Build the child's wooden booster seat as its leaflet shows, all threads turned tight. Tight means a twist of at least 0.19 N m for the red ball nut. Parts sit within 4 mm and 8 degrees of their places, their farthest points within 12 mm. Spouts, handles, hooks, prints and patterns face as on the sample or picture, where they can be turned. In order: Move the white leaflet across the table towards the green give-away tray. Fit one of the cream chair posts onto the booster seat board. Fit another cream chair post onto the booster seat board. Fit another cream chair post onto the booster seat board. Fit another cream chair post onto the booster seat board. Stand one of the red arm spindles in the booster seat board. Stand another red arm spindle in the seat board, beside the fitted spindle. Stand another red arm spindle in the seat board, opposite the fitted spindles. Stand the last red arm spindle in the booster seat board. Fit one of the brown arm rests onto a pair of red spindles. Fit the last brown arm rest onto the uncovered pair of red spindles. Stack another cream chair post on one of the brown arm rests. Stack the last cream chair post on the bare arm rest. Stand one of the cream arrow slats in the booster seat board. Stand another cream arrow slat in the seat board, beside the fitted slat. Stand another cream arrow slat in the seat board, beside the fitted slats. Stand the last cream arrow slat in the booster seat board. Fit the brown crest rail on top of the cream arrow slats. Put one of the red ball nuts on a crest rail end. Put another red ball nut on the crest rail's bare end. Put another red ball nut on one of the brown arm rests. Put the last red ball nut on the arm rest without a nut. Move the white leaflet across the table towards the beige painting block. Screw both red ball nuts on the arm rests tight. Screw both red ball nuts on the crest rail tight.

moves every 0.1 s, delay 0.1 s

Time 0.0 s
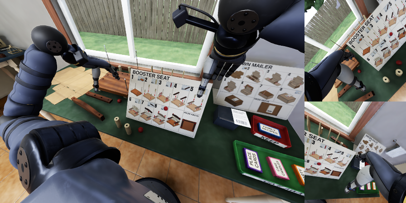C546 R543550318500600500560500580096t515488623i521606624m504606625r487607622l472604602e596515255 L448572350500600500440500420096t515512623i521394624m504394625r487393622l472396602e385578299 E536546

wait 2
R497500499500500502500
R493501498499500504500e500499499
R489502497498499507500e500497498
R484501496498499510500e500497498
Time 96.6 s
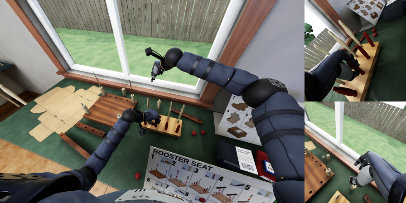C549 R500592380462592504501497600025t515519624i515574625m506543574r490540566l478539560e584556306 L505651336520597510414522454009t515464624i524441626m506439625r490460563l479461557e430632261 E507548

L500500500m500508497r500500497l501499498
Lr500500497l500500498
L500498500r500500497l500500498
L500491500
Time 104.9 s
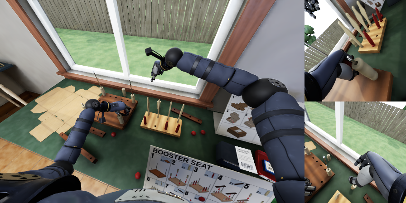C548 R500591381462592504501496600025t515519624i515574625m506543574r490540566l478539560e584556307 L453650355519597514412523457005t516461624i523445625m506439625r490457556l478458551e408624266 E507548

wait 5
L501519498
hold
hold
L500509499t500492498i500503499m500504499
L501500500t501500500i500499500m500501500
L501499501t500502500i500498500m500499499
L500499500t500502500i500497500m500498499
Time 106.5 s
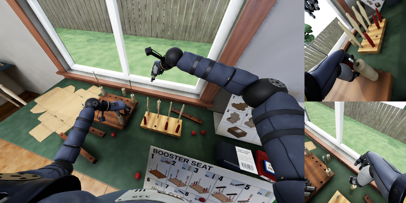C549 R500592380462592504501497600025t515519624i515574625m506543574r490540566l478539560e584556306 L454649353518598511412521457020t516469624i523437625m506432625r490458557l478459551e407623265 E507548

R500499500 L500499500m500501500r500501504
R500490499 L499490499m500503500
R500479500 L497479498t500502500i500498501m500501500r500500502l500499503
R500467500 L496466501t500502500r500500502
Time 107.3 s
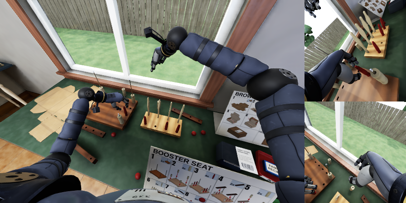C549 R500570381462592504501496600025t515519624i515574625m506543574r490540566l478539560e582544306 L453627358518598511411521459030t515475625i524431626m506431625r490460564l478460558e405617278 E507548

R500479500 L515453520499503499500l501500501
R500489500 L525457514500503500500
L536464507500503500500l501501501
L546476497500503499500
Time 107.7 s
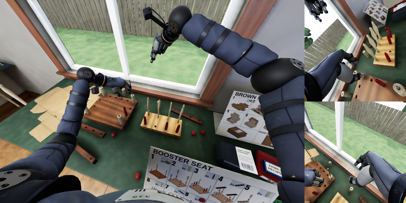C549 R500562380462592504501497600025t515519624i515574625m506543574r490540566l478539560e581541306 L460610364519598509410521462030t515475625i524431626m506431625r490460566l479460559e409610290 E507548

L551487490
L552493486500502500500e527506509
L552496484500503500500
L553498483500503499500
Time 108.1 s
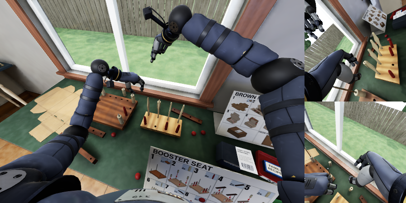C549 R500562380462592504501497600025t515519624i515574625m506543574r490540566l478539560e581541306 L482602361520598508409521466030t515475625i524431626m506431625r490460566l479461560e419609298 E507548

L553498484500502499500
L552498484500502499500
L552498484500502499500
L553497483500502499500e522494509
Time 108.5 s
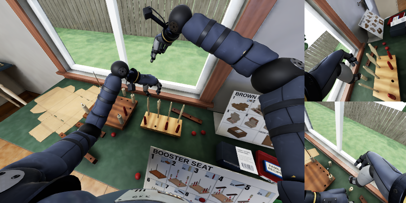C549 R500562380462592504501497600025t515519624i515574625m506543574r490540566l478539560e581541306 L505601354521598507407522469030t515475625i524431626m506431625r490460566l479461560e432610301 E507548

L552498483500503500500e511486514
L549504481500503500500e505483515
L546512478500503499500e502485512
L534524475500503499500e495493505
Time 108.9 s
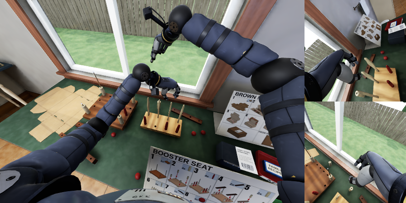C549 R500562380462592504501497600025t515519624i515574625m506543574r490540566l478539560e581541306 L528601346521598506406522473030t515475625i524431626m506431625r490460566l479461560e439605306 E507548

L521536473500503499500e493508493
L507545473e489522481
L497547474500502499500
L494546477500502499500
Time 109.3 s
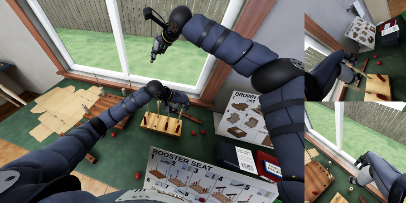C549 R500562380462592504501497600025t515519624i515574625m506543574r490540566l478539560e581541306 L538618333522597506405523477030t515475625i524431626m506431625r490460566l479461560e435610301 E507548

L495543480500502499500
L498535488
L501523496
L502512499
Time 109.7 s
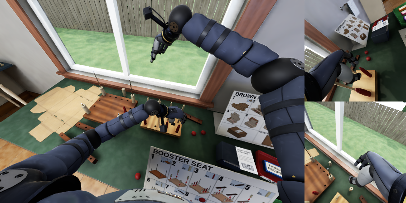C549 R500562380462592504501497600025t515519624i515574625m506543574r490540566l478539560e581541306 L537635326523597505405524479030t515475625i524431626m506431625r490460566l479461560e431616294 E507548

hold
hold
hold
hold
L502508500
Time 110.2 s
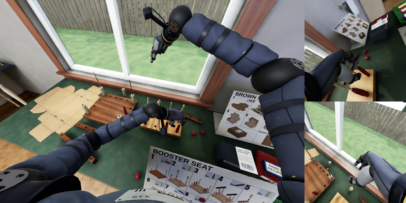C549 R500562380462592504501497600025t515519624i515574625m506543574r490540566l478539560e581541306 L537637326523597505405523479030t515475625i524431626m506431625r490460566l479461560e431617293 E507548

L504517501499501501500
L505523501
L505524500
L504522500
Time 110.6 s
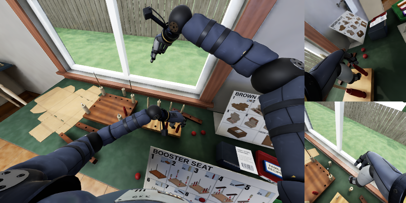C549 R500562380462592504501497600025t515519624i515574625m506543574r490540566l478539560e581541306 L539645326522597504405522480030t515475625i524431626m506431625r490460566l479461560e432618292 E507548

L503517500
L502510500
hold
hold
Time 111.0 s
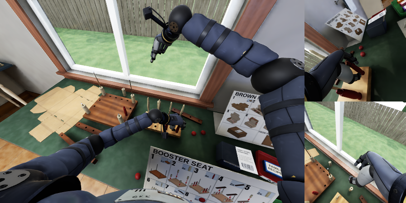C549 R500562380462592504501497600025t515519624i515574625m506543574r490540566l478539560e581541306 L540651326522597504405522480030t515475625i524431626m506431625r490460566l479461560e434619290 E507548

Lt500495500i500506500m500504500
Lt500494500i500507500m500505500
Li500507499
Lt500495500i500507499m500505500
Lt500496500i500506500m500505500
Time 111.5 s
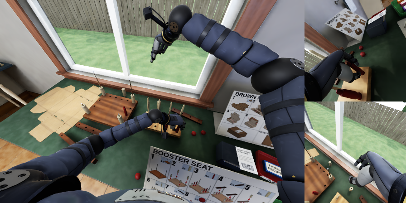C549 R500562380462592504501497600025t515519624i515574625m506543574r490540566l478539560e581541306 L540651326522597504405522480018t515470625i524438625m506435625r490460566l479461560e434619290 E507548

Lt500495500m500505500
Lt500497500i500505500m500505500
Lt500497499i500502499m500501499
Lt501491497i499505498m500503498r500500499l500500499
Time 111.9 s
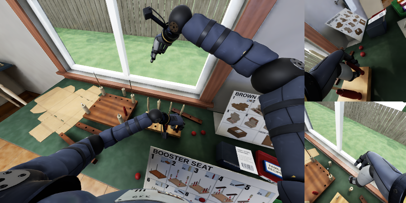C549 R500562380462592504501497600025t515519624i515574625m506543574r490540566l478539560e581541306 L540651326522597504405522480012t515468625i524442626m506439626r490460566l479461560e434619290 E507548

Lt501484494i498506497m500505497r500500497l500500497
Lt502483494i498508497m500507497l501500497
Lr500500497
Lm499508497r500500497l501499497
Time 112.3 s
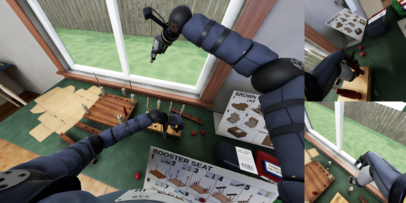C549 R500562380462592504501497600025t515519624i515574625m506543574r490540566l478539560e581541306 L540651326522597504405522480010t515466624i524443625m506440625r490460564l479461557e434619290 E507548

hold
Lr500500497
L500498500t501485495m500507497r500499497l500500498
L500490500
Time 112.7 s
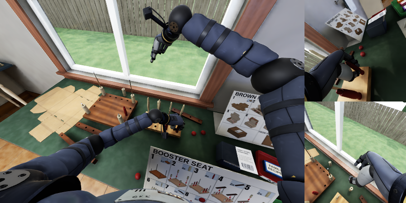C549 R500562380462592504501497600025t515519624i515574625m506543574r490540566l478539560e581541306 L540651326522597504405522480009t515465624i524443625m505440625r490460560l479460554e434619290 E507548

L500480500r500499497l500500498
L500469501
L500460501500499500500
L500453500500497500500r500499499l500499499
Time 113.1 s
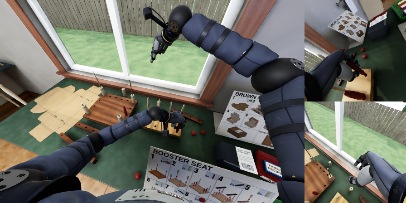C549 R500562380462592504501497600025t515519624i515574625m506543574r490540566l478539560e581541306 L540640326522597504405523479009t515465624i524443625m506440625r490459557l479460552e434617294 E507548

L497450500500496500500
L484454501500496501500
L470462503500496501500r499499499l500499499
L458477505500496500500
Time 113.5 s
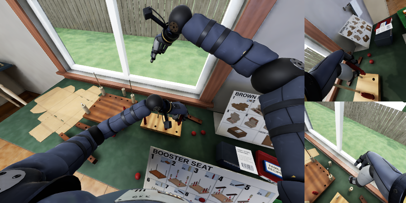C549 R500562380462592504501497600025t515519624i515574625m506543574r490540566l478539560e580541306 L537622327521598506406522475009t515465624i524443625m506440625r490458557l478459551e433613299 E507548

L450490506500496500500
L447496507500496500500
L448497508500497500500
L449498511500497500500
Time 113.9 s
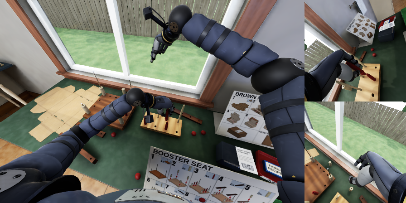C549 R500562380462592504501497600025t515519624i515574625m506543574r490540566l478539560e581541306 L514615330521597508408523468009t515465624i524443625m506440625r490457556l478458551e411608294 E507548

L450498515500496500500
L451498521500496501500
L453498525500496501500
L456498529500496500500
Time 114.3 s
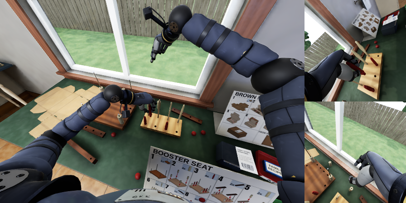C549 R500562380462592504501497600025t515519624i515574625m506543574r490540566l478539560e581541306 L494614337521597509410523464009t515465624i524443625m506440625r490457556l478458551e398603289 E507548

L459497533500496500500e485489494
L462497537500496500500
L464498539500497500500
L465500540500497501500
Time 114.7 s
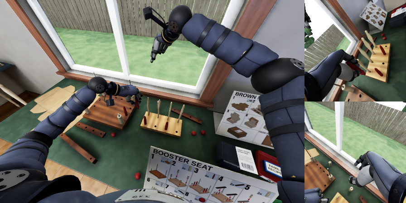C549 R500562380462592504501497600025t515519624i515574625m506543574r490540566l478539560e581541306 L475613351520597510412523458009t515465624i524443625m506440625r490457556l478458551e390598286 E507548

L466504538500496501500
L474519529501495500500
L483536520501495500500t500486495i498509497
L491545509501496501500
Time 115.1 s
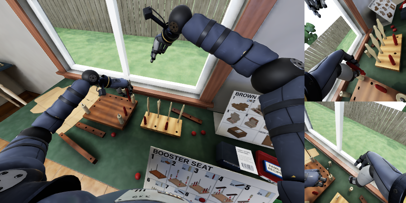C549 R500562380462592504501497600025t515519624i515574625m506543574r490540566l478539560e581541306 L460618368520597512415523452009t515465624i524443625m506440625r490457556l478458551e391598287 E507548

L498545502500497501500
L500535499500498500500
L501523499
L501511500
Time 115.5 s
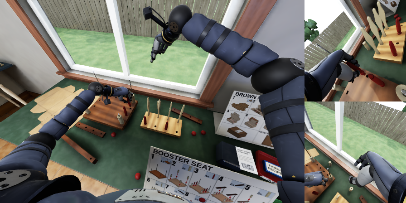C549 R500562380462592504501497600025t515519624i515574625m506543574r490540566l478539560e581541306 L459635369519597512417523449009t515466624i523443625m506440625r490457556l478458551e393603283 E507548

hold
hold
hold
hold
L499500499499500501500
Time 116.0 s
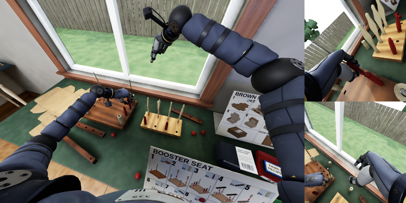C549 R500562380462592504501497600025t515519624i515574625m506543574r490540566l478539560e581541306 L459637370519597513417523449009t515466624i523443625m506440625r490457556l478458551e393603284 E507548

L499501498499500502500
L499503499499500501500
L500505500
L501506500
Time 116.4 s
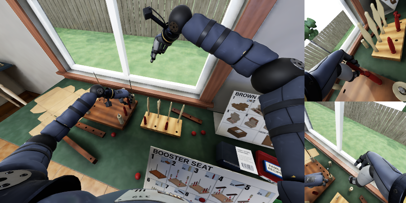C549 R500562380462592504501497600025t515519624i515574625m506543574r490540566l478539560e581541306 L459638369517598511417521449009t515466624i523443625m506440625r490457556l478458551e393603284 E507548

L500505499
L499504499
hold
hold
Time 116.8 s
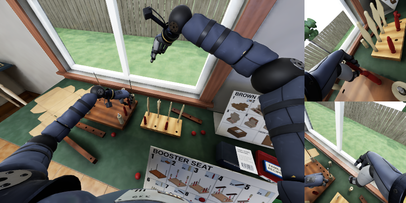C549 R500562380462592504501497600025t515519624i515574625m506543574r490540566l478539560e581541306 L459639369518598512417521449009t514466624i523443625m506440625r490457556l478458551e393603284 E507548

L500507500
L500511500t501484495m500507497
L500515499
L499517499
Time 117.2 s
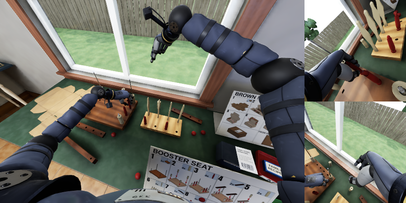C549 R500562381462592504501496600025t515519624i515574625m506543574r490540566l478539560e581541307 L459641370518598512417522449009t514465624i523443625m506440625r490457556l478458551e394604284 E507548

L499519499
L500518500t504485495m500509496
L500518499
L500519498
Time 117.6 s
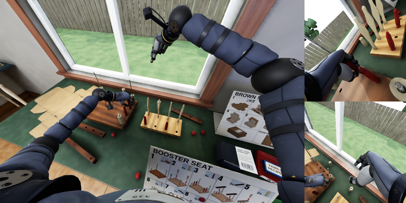C549 R500562381462592504501496600025t515519624i515574625m506543574r490540566l478539560e581541307 L459645370518598512417522449009t512465623i524443626m506439625r490457556l478458551e394605283 E507548

L500520498
L500519499t506486496i498510496
hold
hold
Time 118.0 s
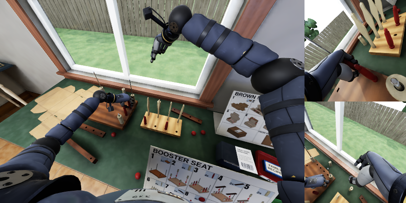C549 R500562380462592504501497600025t515519624i515574625m506543574r490540566l478539560e581541307 L459649369518598511417521449006t517463623i523446624m506439625r490457556l478458551e395607282 E507548

hold
Lt498489496i499504499m499510496
hold
L499503500
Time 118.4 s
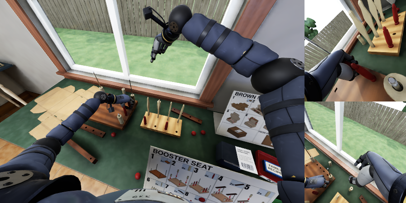C549 R500562380462592504501497600025t515519624i515574625m506543574r490540566l478539560e581541306 L459650369518598511417521449003t517462623i523448624m505439625r490457556l478458551e395607282 E507548

L500503500
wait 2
L499501500t499494498i500501499m500506498
L500500500t501500500i500499500m500501500
L500500500t500502500i500498500m500499500
Lt500503500i500497500m500497500
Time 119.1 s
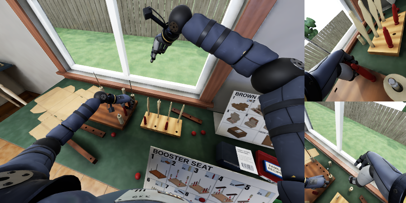C549 R500562380462592504501497600025t515519624i515574625m506543574r490540566l478539560e581541306 L459649369518598511417521449007t518464624i523446624m505438625r490457556l478458551e396607282 E507548

Lt500504500i500496500m500496499
Lt499508501i501488501m500492500r500501502l500501501
Li501486501m500494500r501503503l501502505
Lt498506501m501498501r500502506l500501504
Li500496500m501501500r500501504l501502504
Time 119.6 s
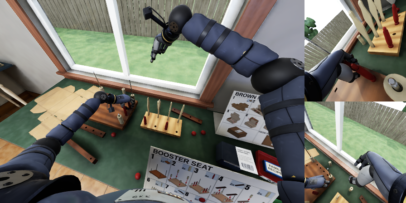C549 R500562380462592504501497600025t515519624i515574625m506543574r490540566l478539560e581541306 L459649369518598511417521449022t517470624i524436625m505431625r490459557l478459552e395607282 E507548

Lt499502500l501501504
Lr500500502l501501504
L499500500t499494500i500502501m500504500r500500505l500500504
Lt499495500i500503500m500505500l500500502
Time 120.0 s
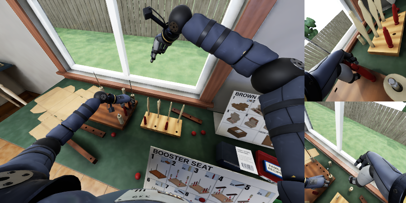C549 R500562380462592504501497600025t515519624i515574625m506543574r490540566l478539560e581541306 L459649369518598511417521449026t516473624i524432625m506432625r490460562l479461558e395607282 E507548

Lt500495500i500504500
Lt500495500i500505500m500505500
Lt500495500i500504500m500505500
Lt500495500i500505500m499500500
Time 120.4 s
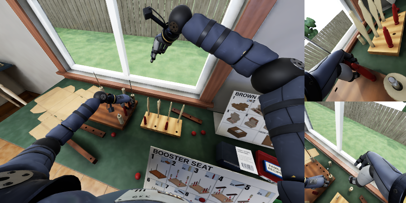C549 R500562380462592504501497600025t515519624i515574625m506543574r490540566l478539560e581541306 L459649369518598511417521449015t515467625i524437625m506437626r490460566l478461560e395607282 E507548

Lt500495500i500505500m500499500
Lt500500499i500505500m500499499
Li500505500
Li500505500
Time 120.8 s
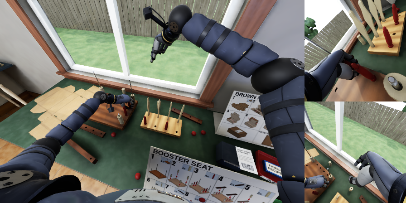C549 R500562380462592504501497600025t515519624i515574625m506543574r490540566l478539560e581541306 L459649369518598511417521449010t515464625i524442625m506436626r490460566l478461560e395607282 E507548

Lt500501500i500505500
Li500503500
Lt500495499i499502499m500503499r500500499
Lt501493498i499503498m500504499r500500497l501500497
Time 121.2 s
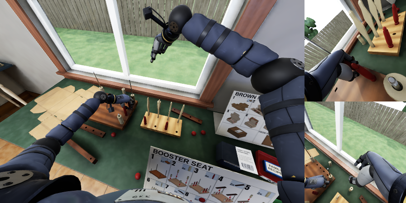C549 R500562380462592504501497600025t515519624i515574625m506543574r490540566l478539560e581541306 L459649369518598511417521449008t515465624i524447626m506437625r490460566l478461560e395607282 E507548

hold
Lt501493498m500504499r500500497
Lt500492498i499503499m500505498r500500497l501499497
L501501500t500491497
Li499504499m499506498r500500497
Lr500500497l500500498
L501502500t500490497m499507498l500500498
